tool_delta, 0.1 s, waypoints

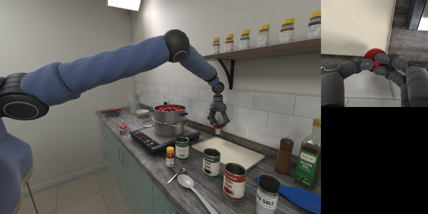R 387 347 933, 10 99 7, -54 0 84, 1, tips 0 -14 158, 15 11 160, -15 9 160. Base. Camera 468, -1 22 98, 100 3 0

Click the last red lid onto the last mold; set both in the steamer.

R564493491500504514499t500502499i500496498m500498499 B500500500
